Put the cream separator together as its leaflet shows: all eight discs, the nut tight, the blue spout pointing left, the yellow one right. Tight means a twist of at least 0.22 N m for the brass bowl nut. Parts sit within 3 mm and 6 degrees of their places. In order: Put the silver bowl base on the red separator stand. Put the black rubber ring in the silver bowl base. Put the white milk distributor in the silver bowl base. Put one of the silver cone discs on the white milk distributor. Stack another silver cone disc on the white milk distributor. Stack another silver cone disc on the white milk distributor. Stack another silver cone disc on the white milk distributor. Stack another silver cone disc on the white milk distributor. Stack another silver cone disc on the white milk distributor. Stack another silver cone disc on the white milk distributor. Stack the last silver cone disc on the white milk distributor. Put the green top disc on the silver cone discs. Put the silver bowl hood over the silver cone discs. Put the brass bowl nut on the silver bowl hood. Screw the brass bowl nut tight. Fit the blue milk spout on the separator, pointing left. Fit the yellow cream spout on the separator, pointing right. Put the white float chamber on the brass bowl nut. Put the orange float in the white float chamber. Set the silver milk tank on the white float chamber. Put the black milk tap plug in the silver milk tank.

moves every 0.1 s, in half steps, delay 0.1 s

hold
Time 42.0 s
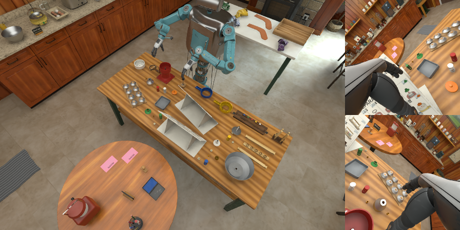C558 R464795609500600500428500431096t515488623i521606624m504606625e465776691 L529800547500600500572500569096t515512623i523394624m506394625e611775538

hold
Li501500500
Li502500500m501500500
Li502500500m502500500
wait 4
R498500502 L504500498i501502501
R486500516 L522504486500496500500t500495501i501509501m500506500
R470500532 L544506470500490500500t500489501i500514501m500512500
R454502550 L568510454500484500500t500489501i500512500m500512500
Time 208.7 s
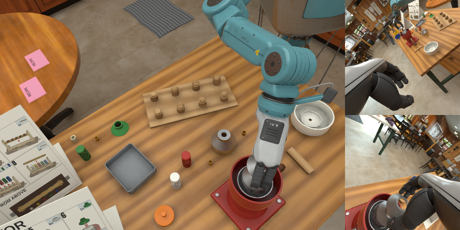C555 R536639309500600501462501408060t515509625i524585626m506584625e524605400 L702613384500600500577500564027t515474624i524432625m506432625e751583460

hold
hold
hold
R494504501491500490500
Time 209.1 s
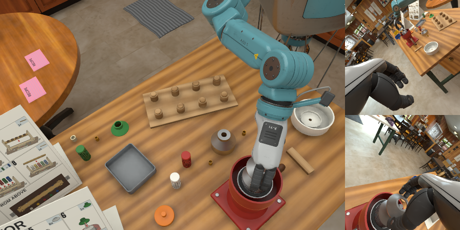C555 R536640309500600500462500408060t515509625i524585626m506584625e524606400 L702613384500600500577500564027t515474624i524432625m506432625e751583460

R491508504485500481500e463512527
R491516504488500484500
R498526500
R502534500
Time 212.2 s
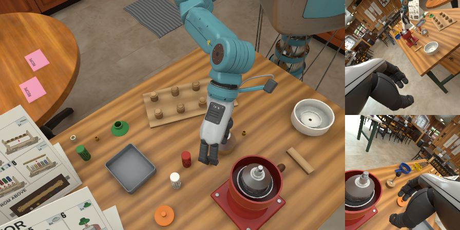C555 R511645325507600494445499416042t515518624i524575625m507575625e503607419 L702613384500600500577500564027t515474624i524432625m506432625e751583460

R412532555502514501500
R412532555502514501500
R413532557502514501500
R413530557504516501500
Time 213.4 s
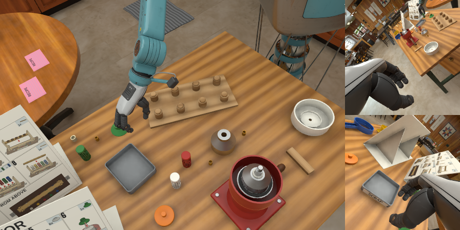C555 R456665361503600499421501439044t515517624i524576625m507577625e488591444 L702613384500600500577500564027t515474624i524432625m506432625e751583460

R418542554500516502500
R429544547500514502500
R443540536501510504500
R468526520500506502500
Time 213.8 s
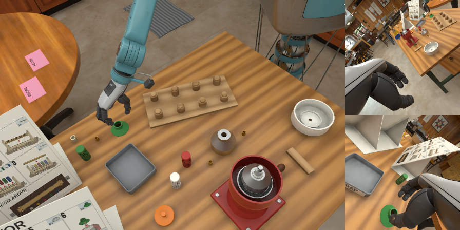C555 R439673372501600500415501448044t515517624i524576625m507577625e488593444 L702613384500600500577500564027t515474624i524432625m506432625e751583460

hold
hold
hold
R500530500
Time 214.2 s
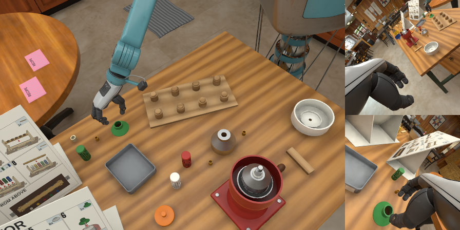C555 R435677375500600500413500450044t515517624i524576625m507577625e488595444 L702613384500600500577500564027t515474624i524432625m506432625e751583460

R500556500
R502564500
R500550498500500502500
R500530500
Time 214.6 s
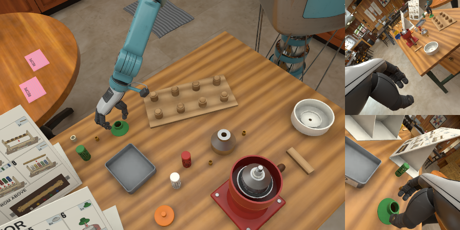C555 R435686375501600500413500450044t515517624i524576625m507577625e490602442 L702613384500600500577500564027t515474624i524432625m506432625e751583460

hold
hold
Rt500503500i500498500m500498500
Rt500508500i500492500m500492500
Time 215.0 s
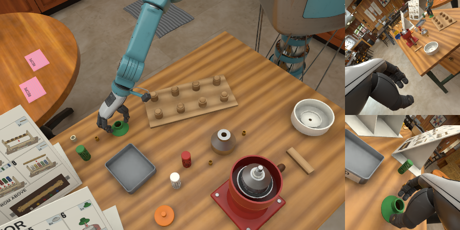C555 R435689375500600500413500450044t515517624i524576625m507577625e491606441 L702613384500600500577500564027t515474624i524432625m506432625e751583460

Rt500512500i500489500m500489500
Rt500511500i500489500m500489500
Rt500502500i500499500m500499500
Rt501504498i499499499m500499499
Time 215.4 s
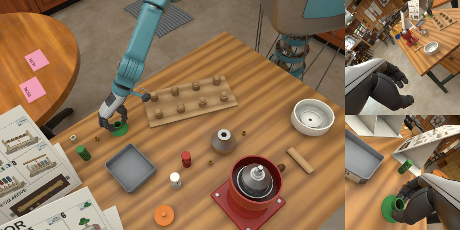C555 R435689375500600500413500450024t515527625i524566625m507566625e491606441 L702613384500600500577500564027t515474624i524432625m506432625e751583460

Rt501505498
Rt501506499i499496500m500497500
Ri500496500m500497500
Rt500504500
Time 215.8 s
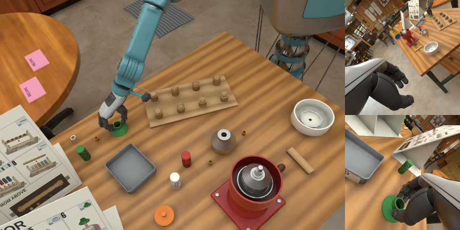C555 R435689375500600500413500450024t515528624i523567625m507567625e491606441 L702613384500600500577500564027t515474624i524432625m506432625e751583460

Rt500505499
hold
R507492494t500507498i499496499m500497499
R520478487500498500500
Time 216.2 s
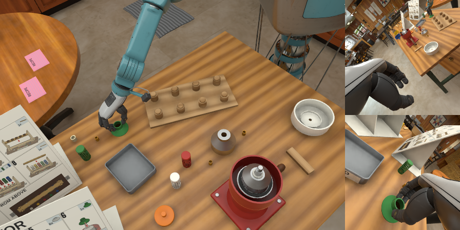C555 R435689375500600500413500450023t515528624i524566625m507566625e491606441 L702613384500600500577500564027t515474624i524432625m506432625e751583460

R536456477500496500500
R550438468500492500500
R560428459500492500500
R566426458501492498500
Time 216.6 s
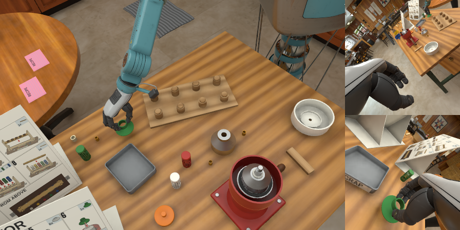C555 R443679369499600500416499446023t515528624i524566625m507566625e489599442 L702613384500600500577500564027t515474624i524432625m506432625e751583460

R568428457501490498500
R571434453500490500500
R575440450500490500500
R578448449500492498500
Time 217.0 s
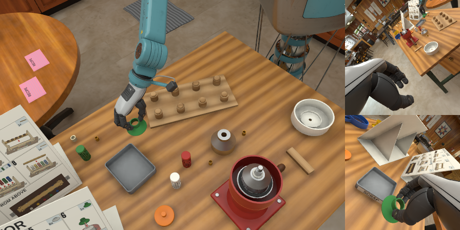C555 R458664359499600500419499441023t515528624i524566625m507566625e488593443 L702613384500600500577500564027t515474624i524432625m506432625e751583460

R580452448500492498500
R582452448500490500500
R582452446500490500500e518524461
R580452446500492500500
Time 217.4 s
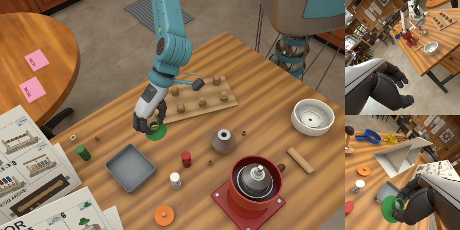C555 R475654349500600500423500436023t515528624i524566625m507566625e490597439 L702613384500600500577500564027t515474624i524432625m506432625e751583460

R580452446500492500500
R582454448502490500500
R582452448500490500500
R582452448500492500500
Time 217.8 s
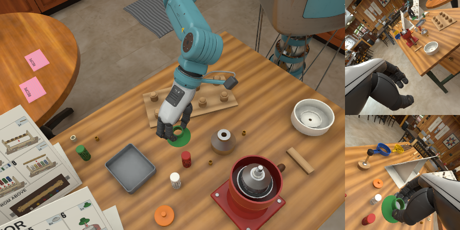C555 R492644337500600501428500431023t515528624i524566625m507566625e496602428 L702613384500600500577500564027t515474624i524432625m506432625e751583460

R580454448500492500500
R580454446500490500500
R582456446500490500500
R584458446500492500500
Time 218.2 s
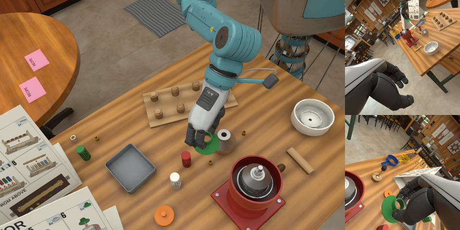C555 R509634326500600500432500427023t515528624i524566625m507566625e506604414 L702613384500600500577500564027t515474624i524432625m506432625e751583460

R588470445500492500500
R590486444500490500500
R582500448498490500500
R566506456498494500500
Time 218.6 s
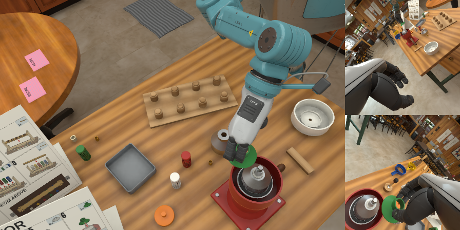C555 R528629314500600501437501422023t515528624i524566625m507566625e520602401 L702613384500600500577500564027t515474624i524432625m506432625e751583460

R543508472500496500500
R520504487
R505502497
hold
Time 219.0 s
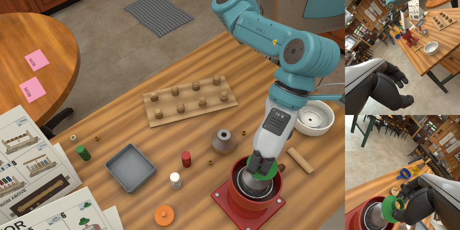C555 R535630309500600501439501421023t515528624i524566625m507566625e529601396 L702613384500600500577500564027t515474624i524432625m506432625e751583460

hold
R499520502
R499540502
R499554502t501505499i500496499m499496499e491518506
R500554500
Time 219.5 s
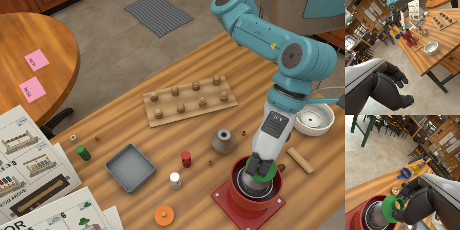C555 R535634309500600501439501421023t515528624i524566625m507566625e529603397 L702613384500600500577500564027t515474624i524432625m506432625e751583460

R500548500
R500536500t500504499i500497499m500498499
R500520500t500502500i500499500m501500500
R500508500t500499500i500501500m500501500
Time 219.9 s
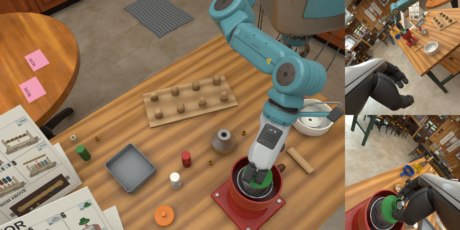C555 R535644309500600501439500421023t515527624i524566625m506565625e528607398 L702613384500600500577500564027t515474624i524432625m506432625e751583460

Rt500499500i500502500m500502500
Rt500498500i500503500m500503500
Rt500498500i500503500m500503500
Rt500495500i500506500m500506500
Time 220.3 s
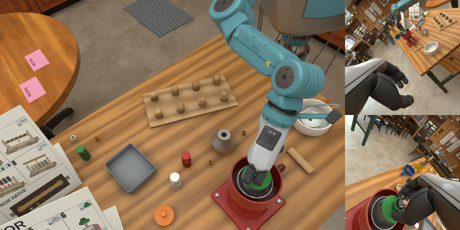C555 R535645309500600501439500421027t515526624i524568625m506567625e528607398 L702613384500600500577500564027t515474624i524432625m506432625e751583460

Rt500494500i499506500m500507500
hold
Rt500496500
Ri500501500
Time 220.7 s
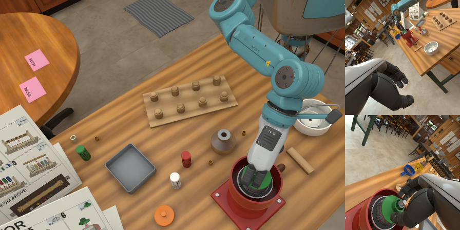C555 R535645309500600501439500421039t515520624i524574625m506575625e528607398 L702613384500600500577500564027t515474624i524432625m506432625e751583460

hold
hold
Rt501500500
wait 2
R500474500500504500500t500494500i500506500m500506500
R500448500500508500500
R499434506500510500500
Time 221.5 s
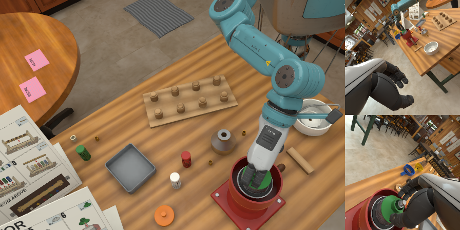C555 R535643309500600501438500421044t515517624i524576625m506577625e528607398 L702613384500600500577500564027t515474624i524432625m506432625e751583460

R497442515500510500500
R491466525500510500500
R489494533500508500500
R488516538502508501500
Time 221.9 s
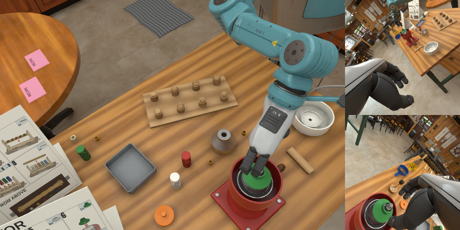C555 R534632312500600500433500426053t515513624i524581625m506581625e527603397 L702613384500600500577500564027t515474624i524432625m506432625e751583460

R487526542502508500500
R484542555500510500500
R480556566500514500500
R478566573502516500500e448528551
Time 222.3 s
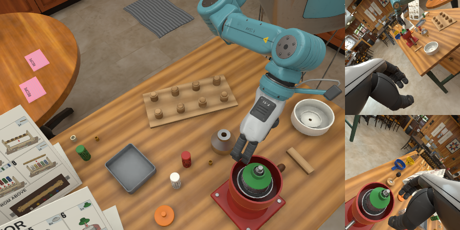C555 R532637322500600500428500430053t515513624i524581625m506581625e519608403 L702613384500600500577500564027t515474624i524432625m506432625e751583460

R480570572502516500500e452522550
R479570570500516500500
R479570570500516500500
R479570570502516500500
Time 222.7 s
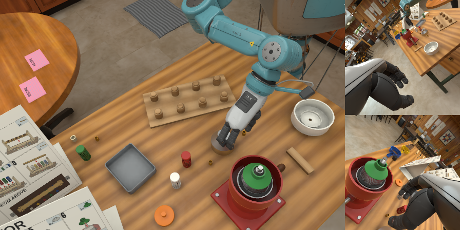C555 R527651337500600500421500439053t515513624i524581625m506581625e509613414 L702613384500600500577500564027t515474624i524432625m506432625e751583460

R479568569502516500500
R483556557500512500500
R488542544500510500500
R493524524
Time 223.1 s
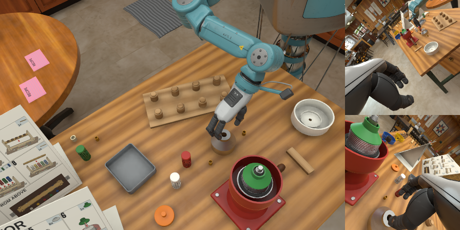C555 R523665351500600500415499448053t515513624i524581625m506581625e503616424 L702613384500600500577500564027t515474624i524432625m506432625e751583460

R498508509
hold
hold
R500500500
R500516500
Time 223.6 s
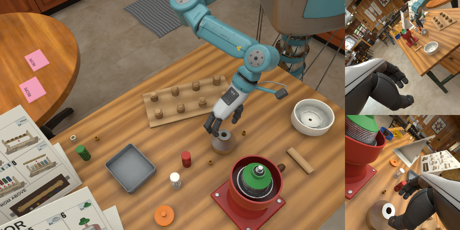C555 R523668354500600500413500450053t515513624i524581625m506581625e501616426 L702613384500600500577500564027t515474624i524432625m506432625e751583460

R500544500
R502560500
R500558500
R500540500
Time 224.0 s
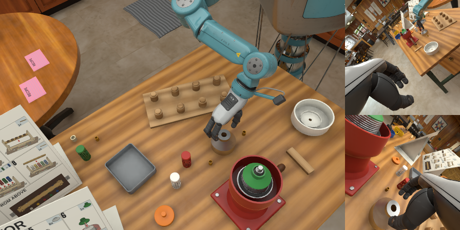C555 R523675354500600500413500450053t515513624i524581625m506581625e503619427 L702613384500600500577500564027t515474624i524432625m506432625e751583460

R500518502
hold
hold
Rt500507500i500494500m500495500
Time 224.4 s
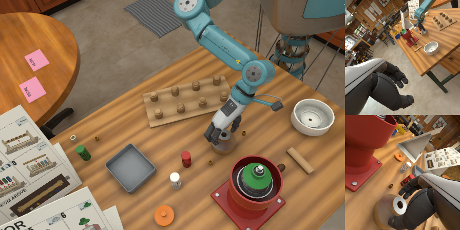C555 R523681354500600500413500450053t515513624i524581625m506581625e504621427 L702613384500600500577500564027t515474624i524432625m506432625e751583460

Rt500513500i500489500m500489500
Ri500488500m500488500
Rt500503500i500499500m500499500
Rt501505499i500499499m500500499
